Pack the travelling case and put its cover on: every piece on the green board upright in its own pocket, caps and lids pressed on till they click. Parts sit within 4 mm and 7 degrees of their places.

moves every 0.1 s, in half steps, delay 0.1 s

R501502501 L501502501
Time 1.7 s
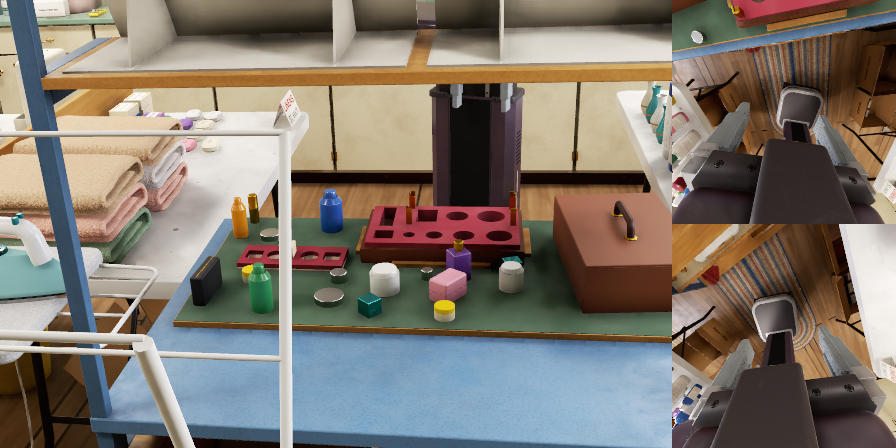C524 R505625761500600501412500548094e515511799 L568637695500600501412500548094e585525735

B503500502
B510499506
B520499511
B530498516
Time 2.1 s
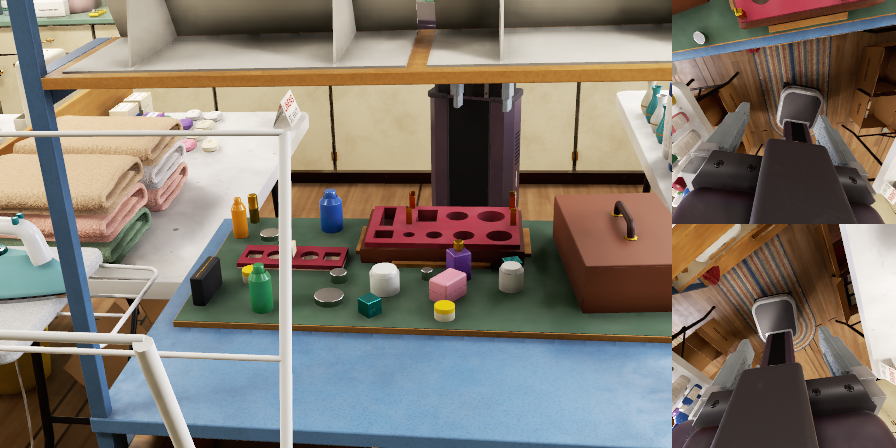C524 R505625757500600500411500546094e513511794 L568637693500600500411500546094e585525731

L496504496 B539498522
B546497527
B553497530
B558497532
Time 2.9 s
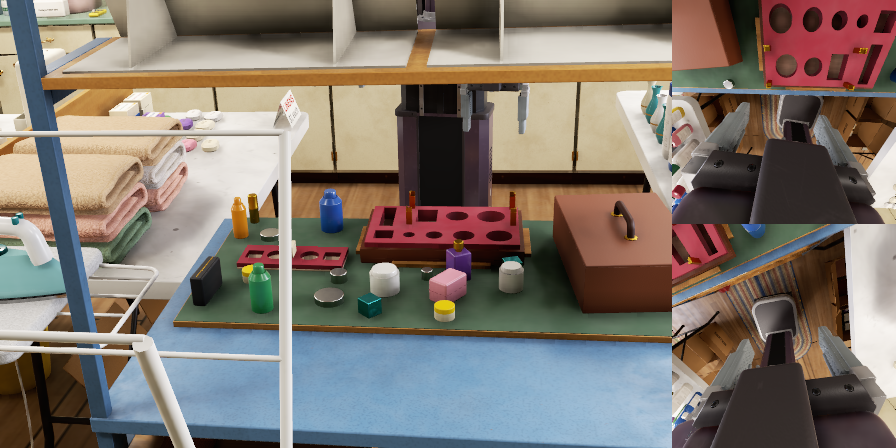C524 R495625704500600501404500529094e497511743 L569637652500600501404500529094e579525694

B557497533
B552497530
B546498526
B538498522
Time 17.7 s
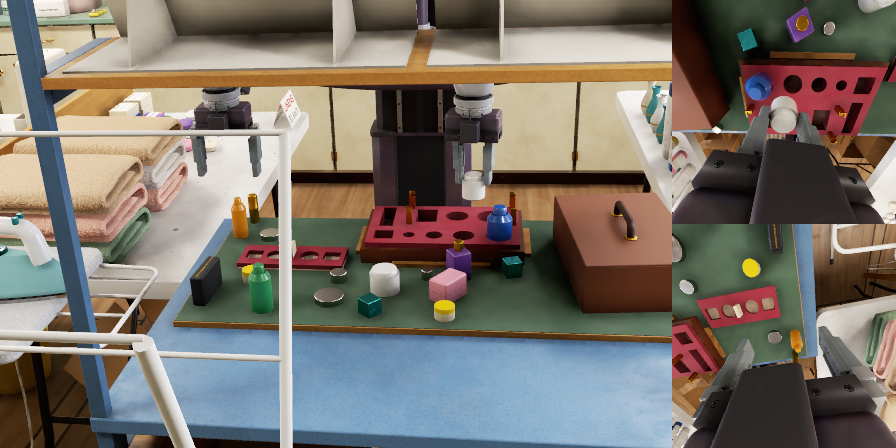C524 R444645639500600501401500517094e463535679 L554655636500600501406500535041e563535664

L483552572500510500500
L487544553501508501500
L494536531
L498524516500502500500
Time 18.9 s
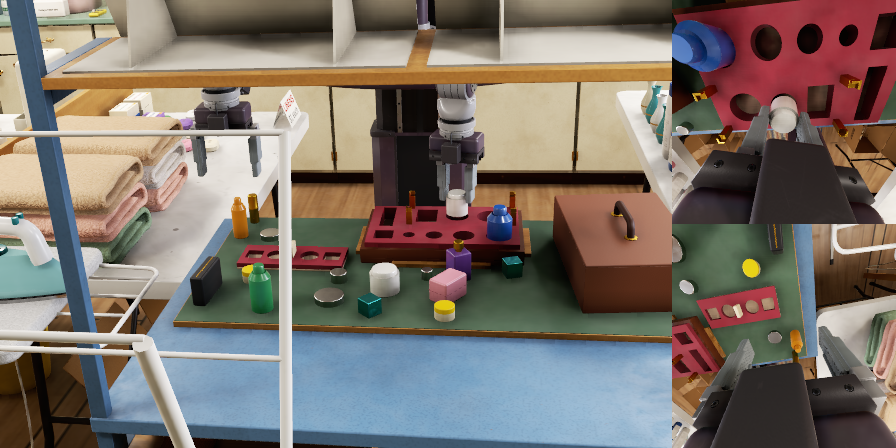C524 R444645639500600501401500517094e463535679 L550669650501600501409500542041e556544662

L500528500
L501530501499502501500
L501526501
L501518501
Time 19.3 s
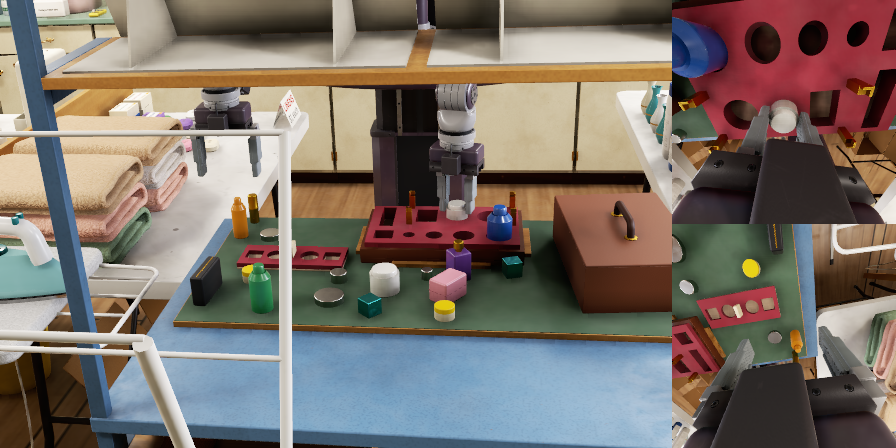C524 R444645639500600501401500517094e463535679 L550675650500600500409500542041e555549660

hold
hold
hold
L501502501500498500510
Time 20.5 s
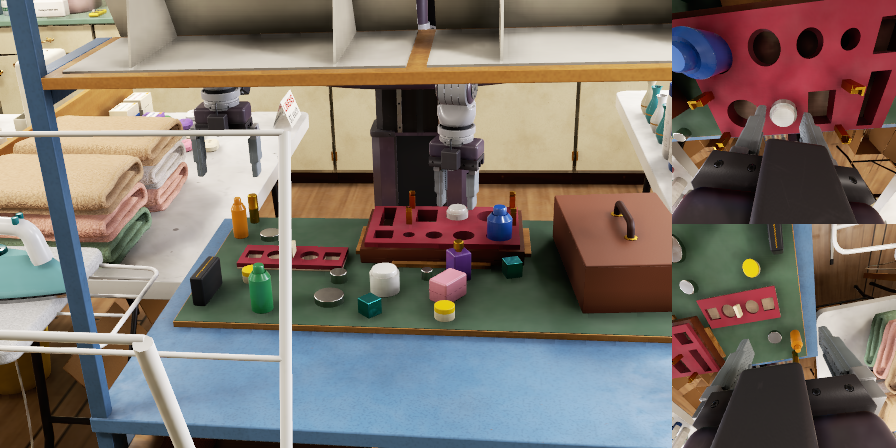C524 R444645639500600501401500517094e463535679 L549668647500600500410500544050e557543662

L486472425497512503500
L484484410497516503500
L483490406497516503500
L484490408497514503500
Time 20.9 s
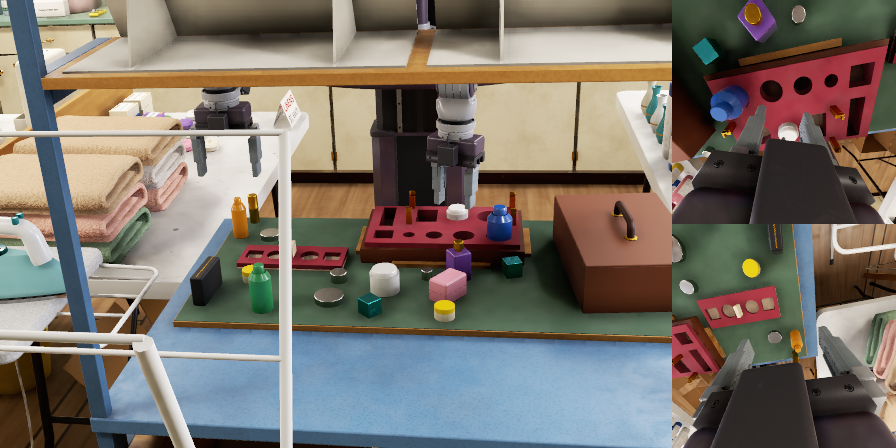C524 R444645639500600501401500517094e463535679 L546663628497600499415499553050e559544658

L484490408496514504500
L483492406494516503500
L483498406494516503500
L482506409494514503500
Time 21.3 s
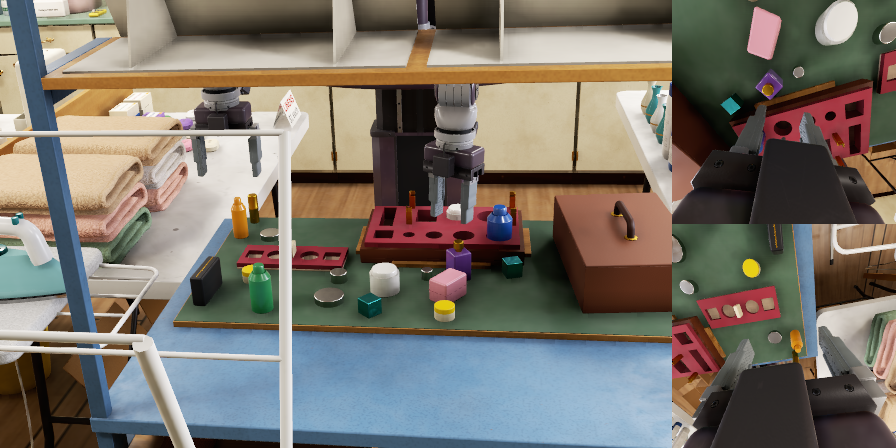C524 R444645639500600501401500517094e463535679 L542662608495600497422498563050e560551652

L482518409494514503500
L485528418494514503500
L488536432494510503500
L490536454496506501500
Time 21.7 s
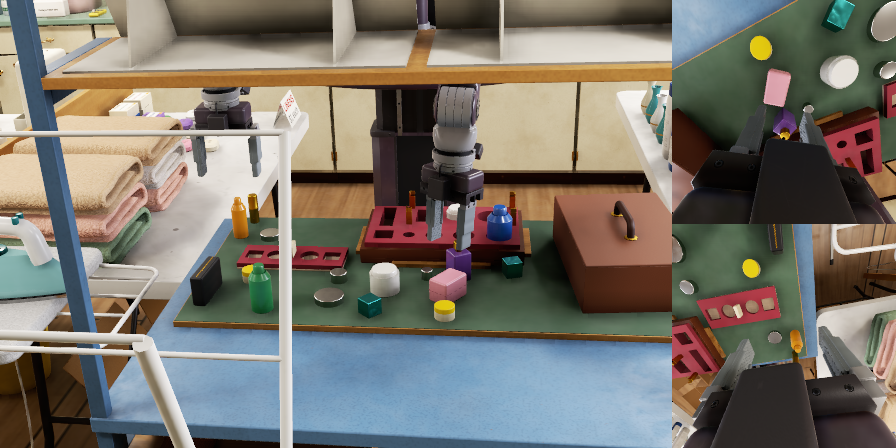C524 R444645639500600501401500517094e463535679 L538667590493600495428498570050e560567646

L495534477496504501500
L497524491
L501512499
L501504501
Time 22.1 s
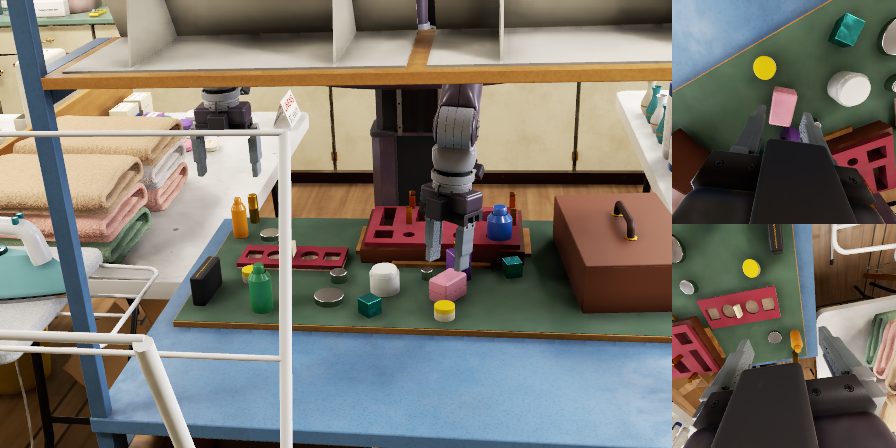C524 R444645639500600501401500517094e463535679 L537671587492599494430499571050e560574644

hold
hold
L501510501
L501522501
L501530501
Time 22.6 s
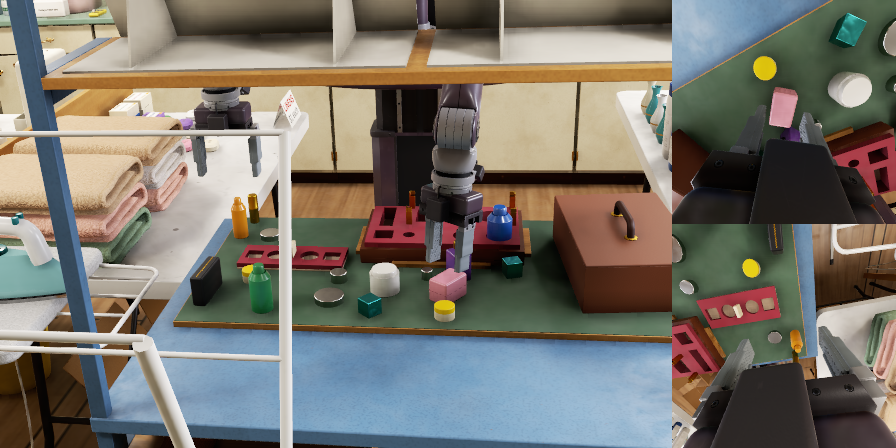C524 R444645639500600501401500517094e463535679 L537673587492599493430499571050e560576644

L501532501
L501526501
L501516501
L501508501
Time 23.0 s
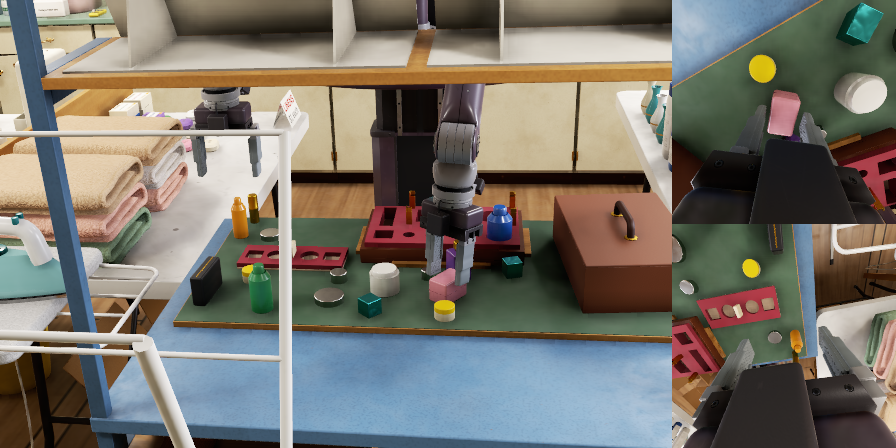C524 R444645639500600501401500517094e463535679 L537679587492599494430499571050e560581644

hold
hold
L501502501500500500481
hold
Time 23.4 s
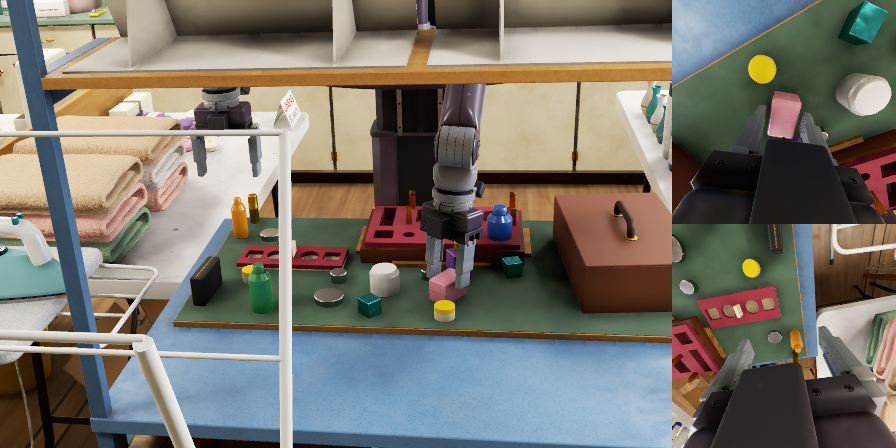C524 R444645639500600501401500517094e463535679 L538679587492599493430499571042e560582644

hold
hold
L500498503
L500488503
L501474501500500500490
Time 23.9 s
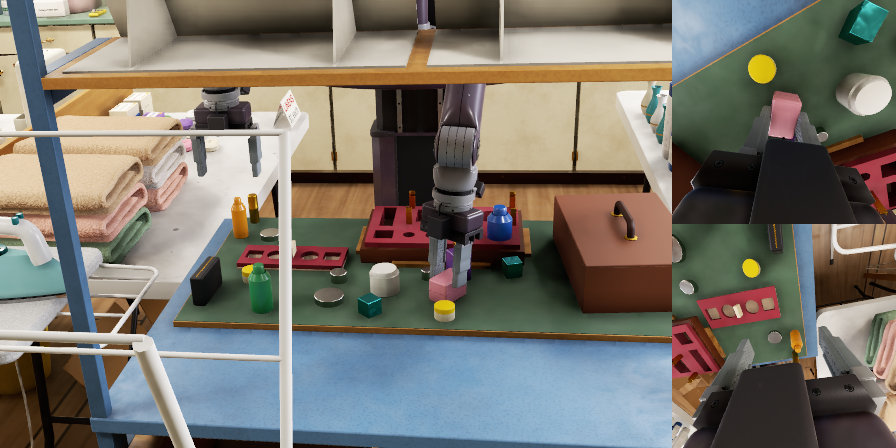C524 R444645639500600501401500517094e463535679 L537679587492599494430499571037e560580644

L500452503
L500432506
L501416513500498500500
L502410526501494499500
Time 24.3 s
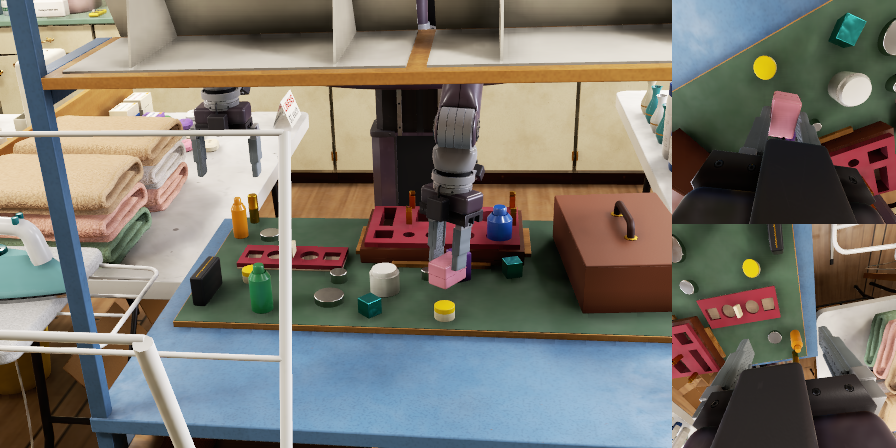C524 R444645639500600501401500517094e463535679 L537667587492599493429499571037e560567645

L499424551501486499500
L497446575501480499500
L498472593501476499500
L499490600503474500500
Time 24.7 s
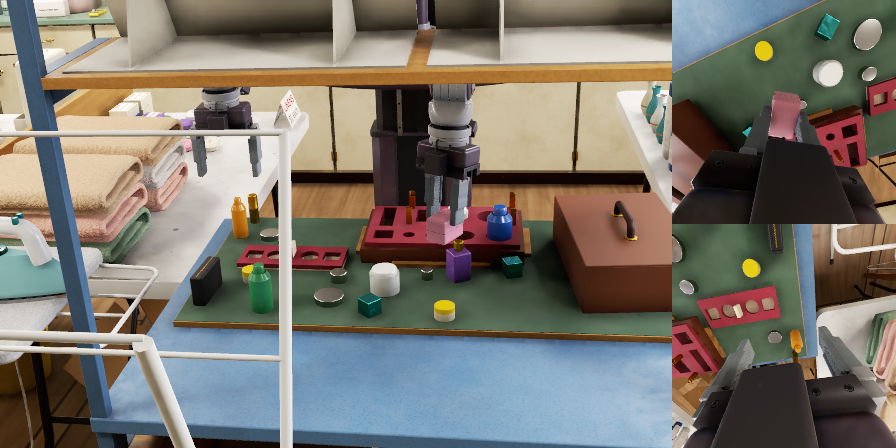C524 R444645639500600501401500517094e463535679 L537653599494599492422500562037e559548654

L497500602503474500500
L496502603501472499500
L496500603501472499500
L497500605501472501500
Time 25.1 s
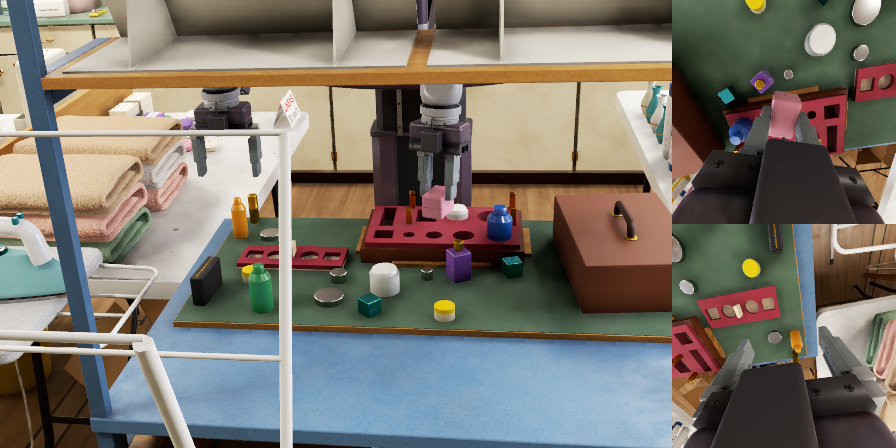C524 R444645639500600501401500517094e463535679 L537652620496599491411501545037e557537664

L497502605501472501500
L497504602500474500500
L498516596500474500500
L498534588501476501500
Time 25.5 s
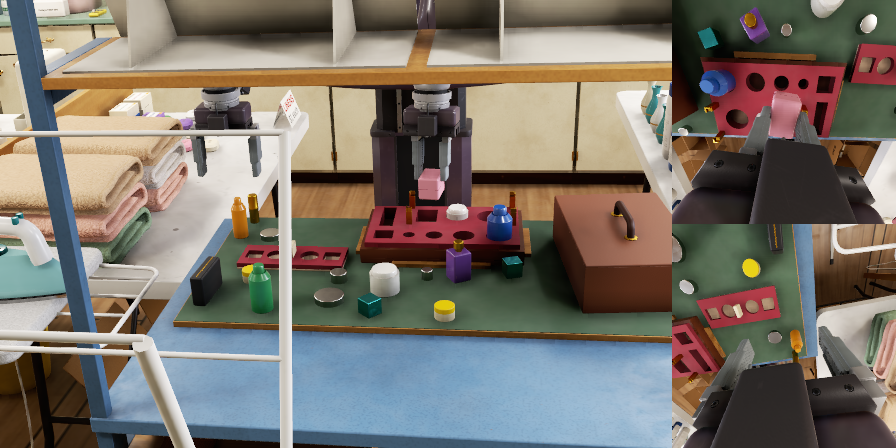C524 R444645639500600501401500517094e463535679 L536652642498599489403501526037e553532674

L499552559503486500500
L499562531503494500500
L500554511
L500536503
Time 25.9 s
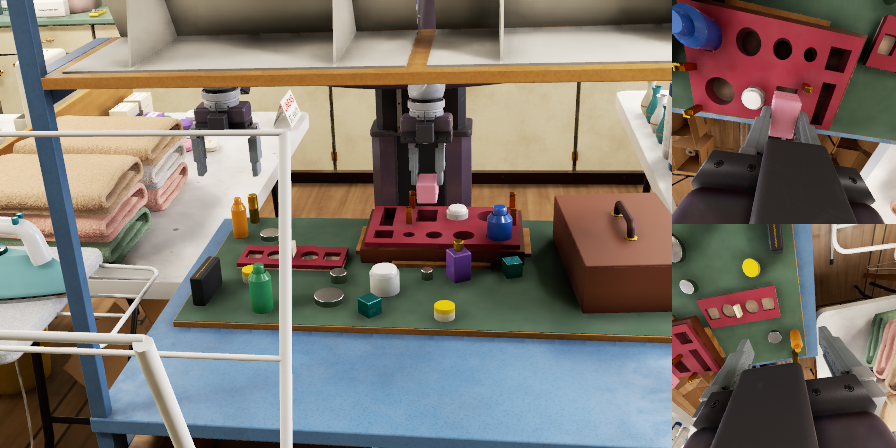C524 R444645639500600501401500517094e463535679 L536663652499600491401501517037e550541675

L501518501
L501506501
hold
hold
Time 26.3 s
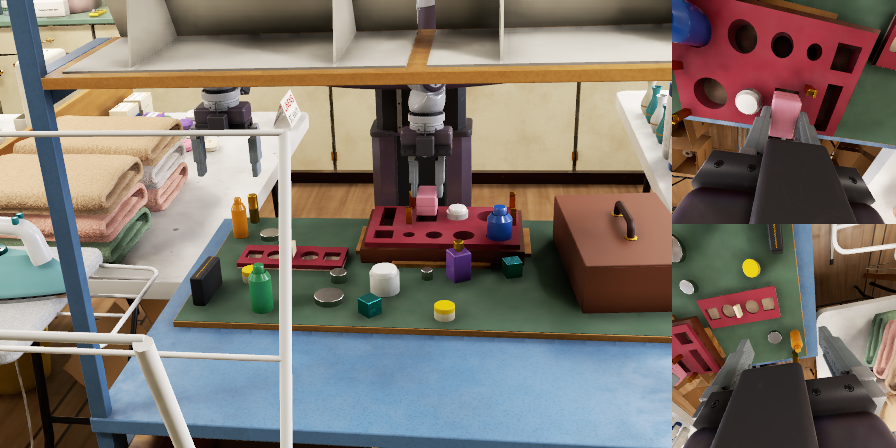C524 R444645639500600501401500517094e463535679 L536667652499600490401500517037e550543674

L500506503499498501500
L500514503
L500520503
L501522501
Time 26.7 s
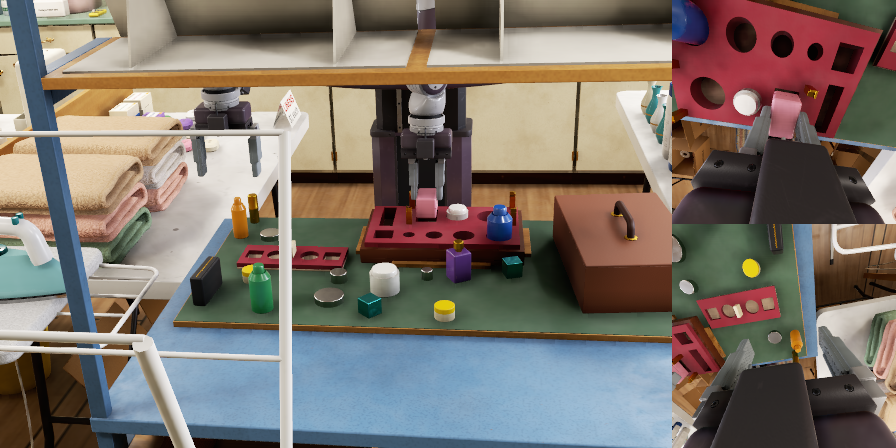C524 R444645639500600501401500517094e463535679 L536669652498599490401500516037e550546675

L500526500
L501530501
L501526501
L500518500
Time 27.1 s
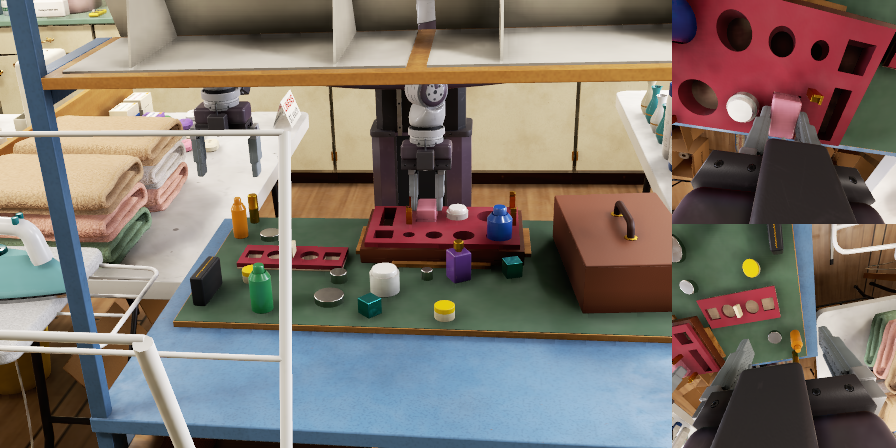C524 R444645639500600501401500517094e463535679 L536675652498599490401500516037e549551674

hold
hold
hold
L501502501500500500510
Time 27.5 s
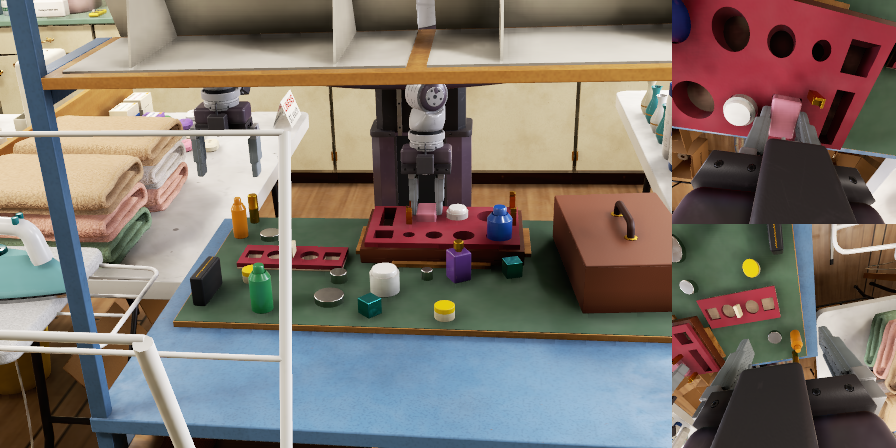C524 R444645639500600501401500517094e463535679 L536676652498599490401500516037e549552674

L501502501500500500508
hold
hold
L501492501
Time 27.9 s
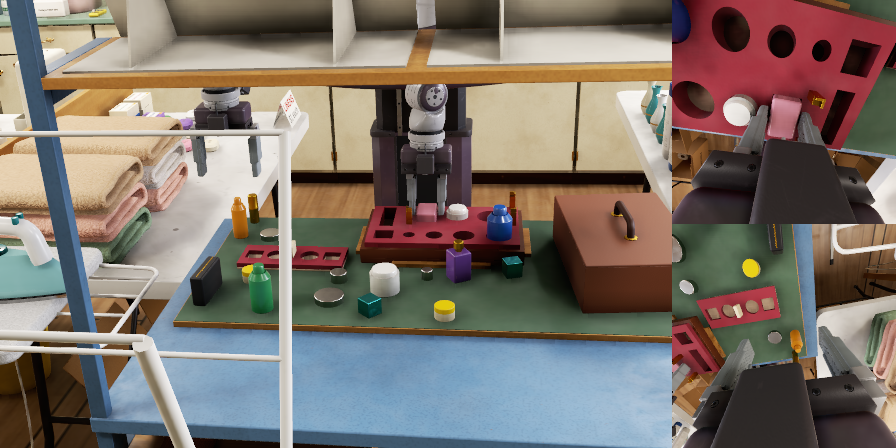C524 R444645639500600501401500517094e463535679 L536676652498599490401500516045e549552674

L501474501
L496458490
L488444470497500500500
L479452446
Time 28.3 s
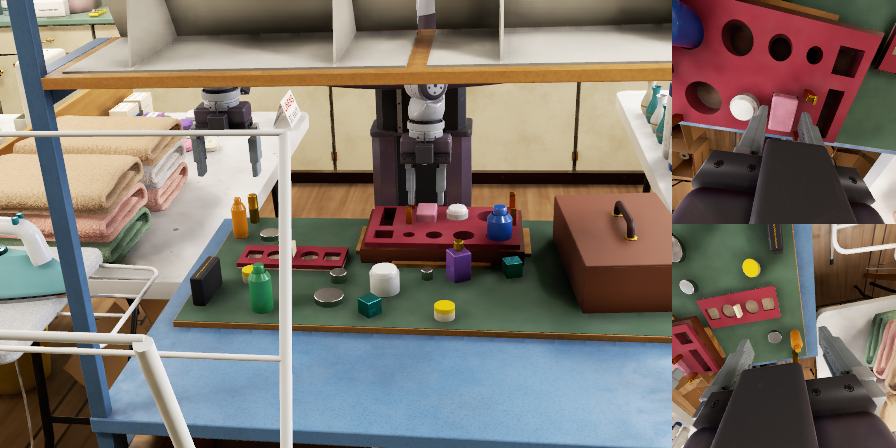C524 R444645639500600501401500517094e463535679 L534667649498599489401500516045e549544673

L468474423497500500500
L461496407497500500500
Re501500501 L460508403497500500500e484530454
L460512403496500501500
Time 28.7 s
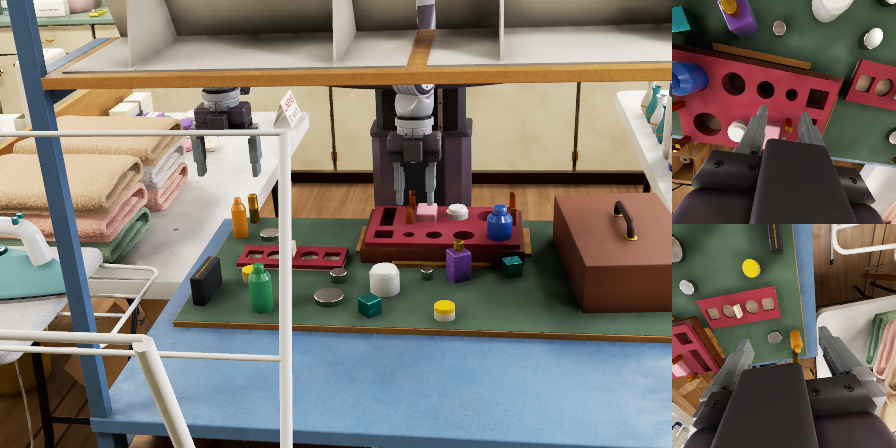C524 R443645639500600501401500517094e463535679 L526664630498599488401500516045e546546664

L460512403
L460512403496500501500
L460514403493502501500
L463514409
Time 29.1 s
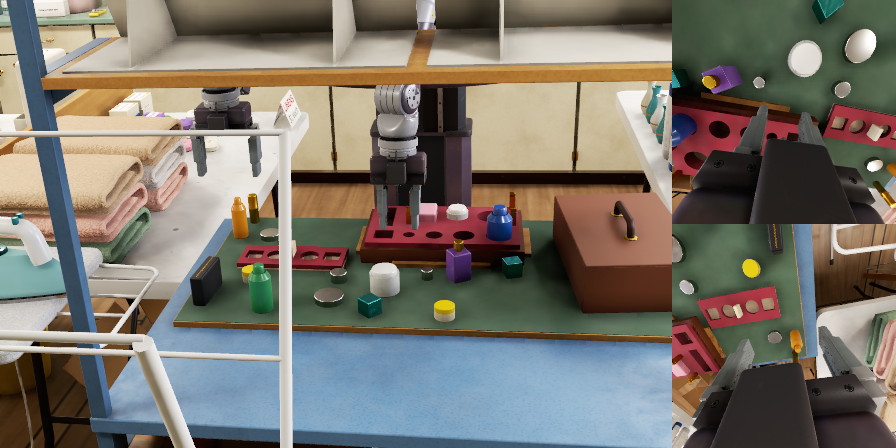C524 R444645639500600501401500517094e463535679 L517667609498599486401500517045e544558657

L468514420496500501500
L476514440496500501500
L484516460
L492514477
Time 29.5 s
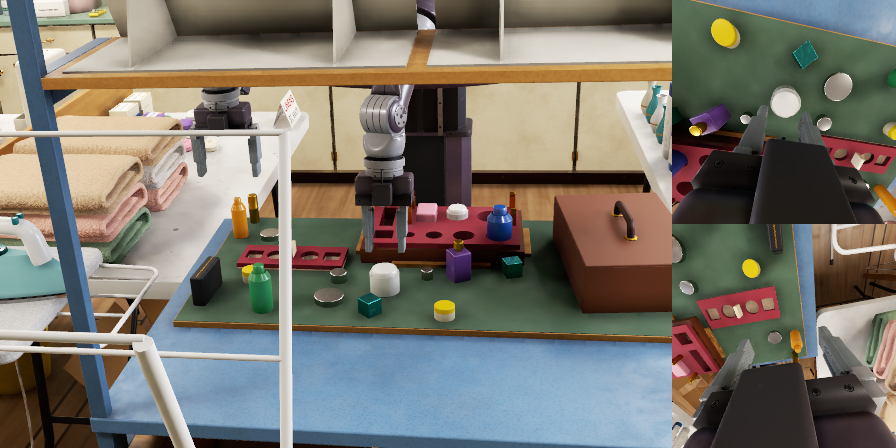C524 R443645639500600501401500517094e463535679 L511669596497599485401500517045e543571652

hold
L501504499
L501502501
hold
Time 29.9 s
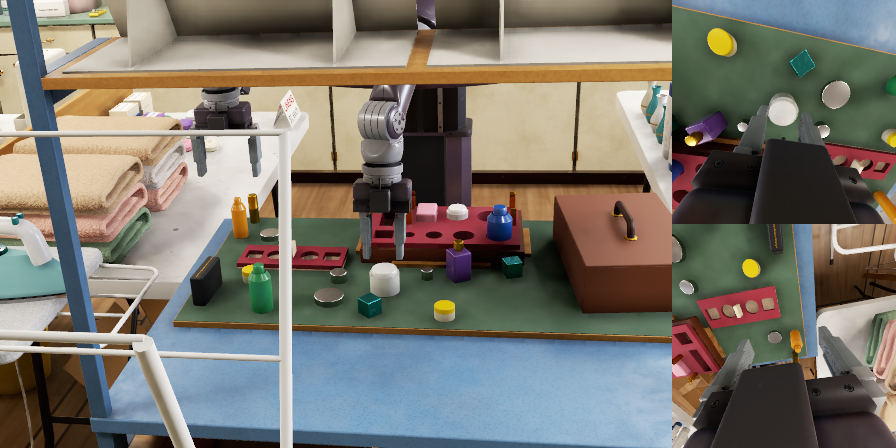C524 R443645639500600501401500517094e463535679 L511670595497599484401500517045e543573652

L501500501499500501519
hold
hold
L500502503
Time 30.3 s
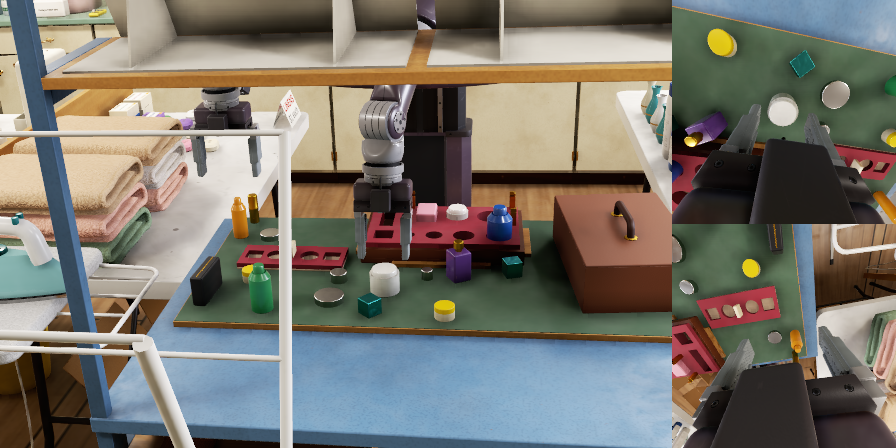C524 R443645639500600501401500517094e463535679 L511670595496599483401499517064e543573652

L500508503
L501518501
L500528500
L500536500
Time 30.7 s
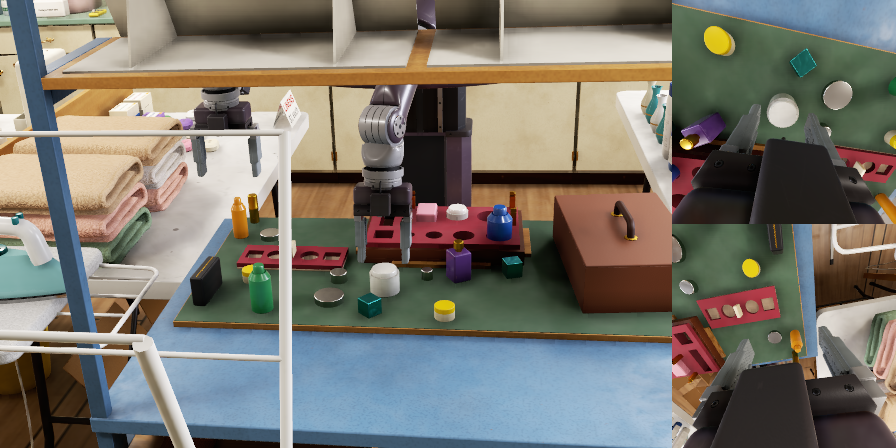C524 R443645639500600501401500517094e463535679 L511674595497599483401499517064e543576652

L501536501
L501524501
L501512501
L501506501
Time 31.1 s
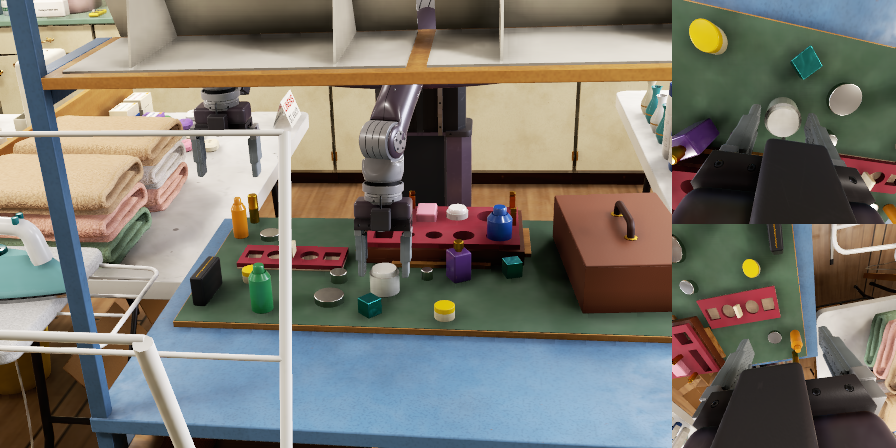C524 R443645639500600501401500517094e463535679 L511679595497599483401499517064e542581651

hold
hold
hold
L501500501499500499479
hold
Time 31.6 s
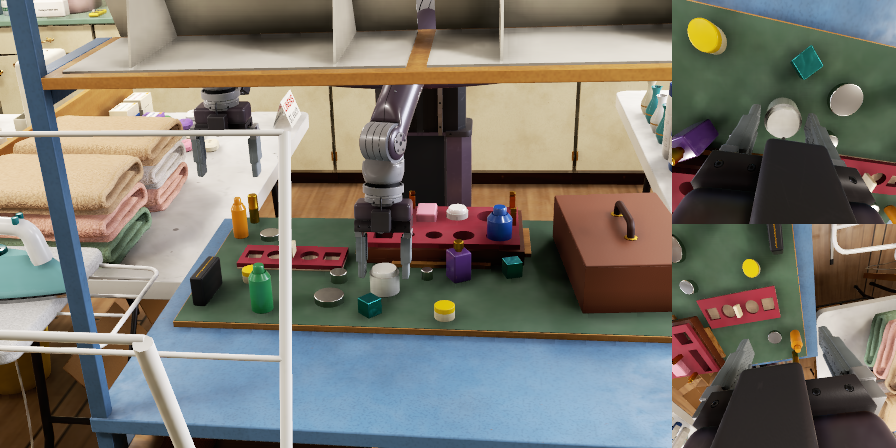C524 R443645639500600501401500517094e463535679 L511679595497599483401500517057e542581652

hold
hold
L504494504
L508484509
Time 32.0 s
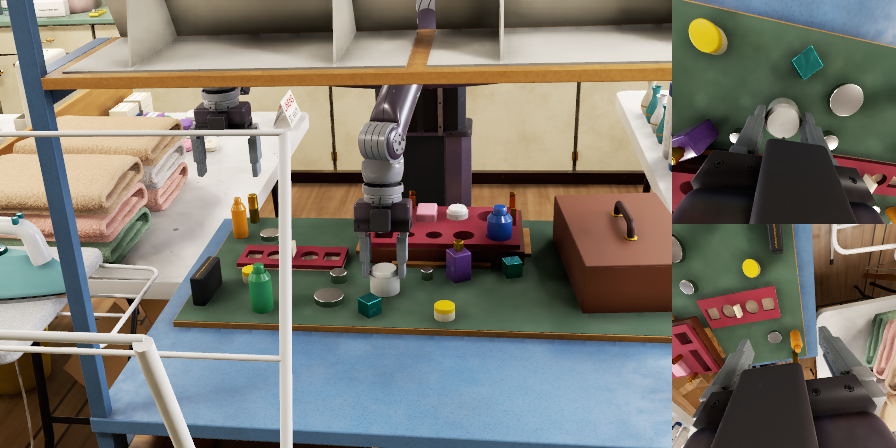C524 R443645639500600501401500517094e463535679 L511679595497599483401500517051e542580652

L519472520500500500490
L537464536
L554460554
L565460565501502501500
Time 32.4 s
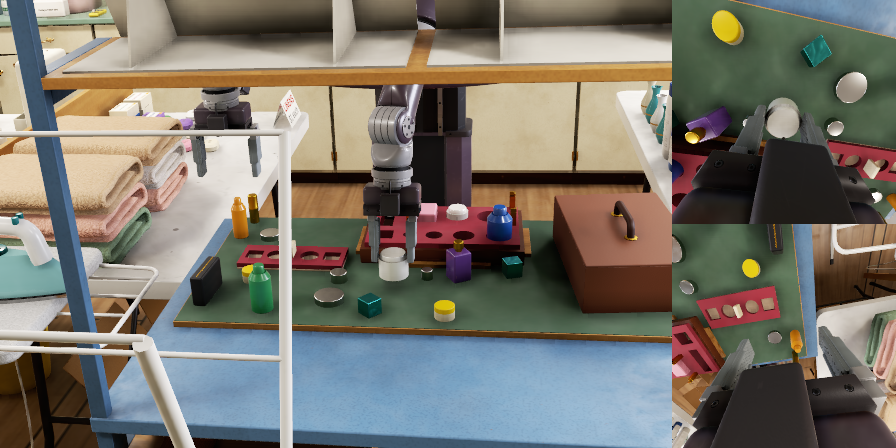C524 R443645639500600501401500517094e463535679 L519672602497598482401500517051e545565653

L572462570
L576468571501502499500
L579474574
L579478577501502499500
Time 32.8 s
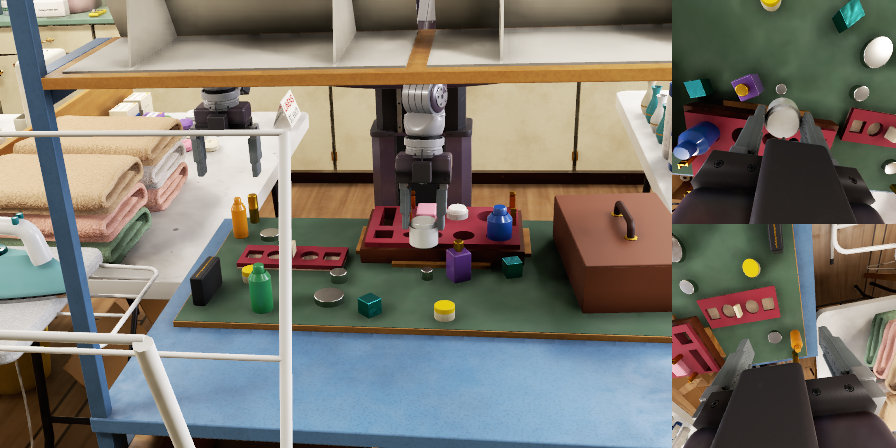C524 R444645639500600501401500517094e463535679 L534664616496598482402499519051e553548659

L577480576501502499500
L577480576501502499500
L577486576501502499500
L579498577
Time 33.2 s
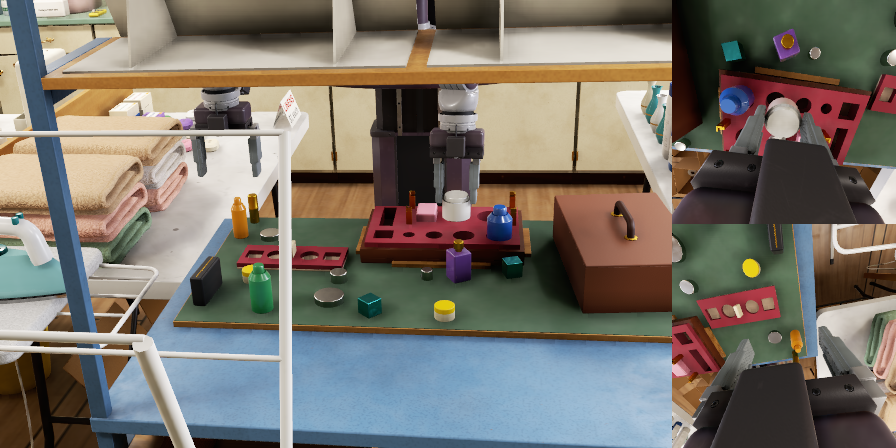C524 R444645639500600501401500517094e463535679 L551660632496598482402499520051e563539666

L573512571501502499500
L561526558
L546532542
L528530526
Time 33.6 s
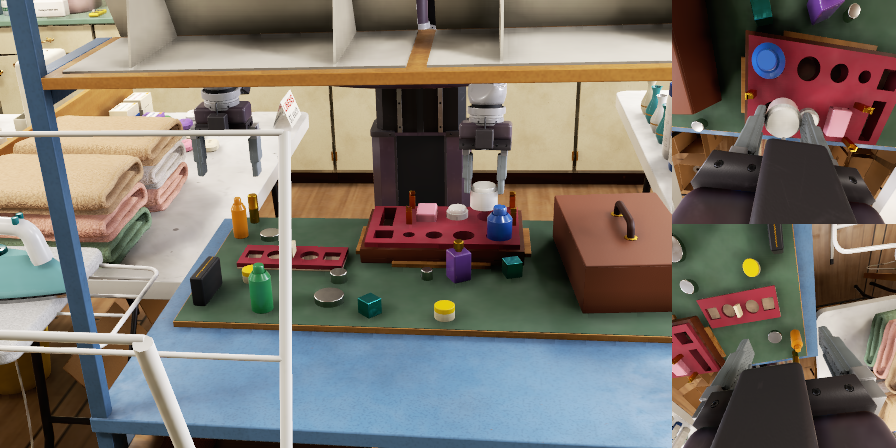C524 R444645639500600501401500517094e463535679 L564664645496598483402499521051e572542675

L514520514
L507508507
L503502503
hold
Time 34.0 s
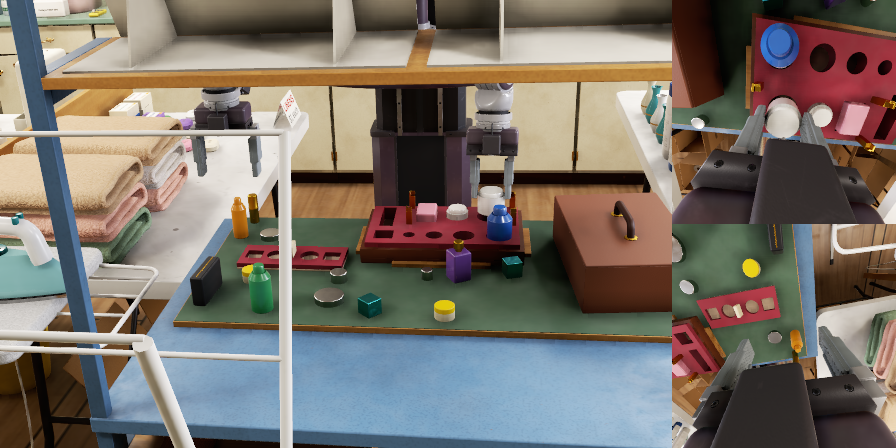C524 R444645639500600501401500517094e463535679 L566667646496598483402500521051e573544676

hold
L500508500
L500516500500502500500
L500520500
L500522500
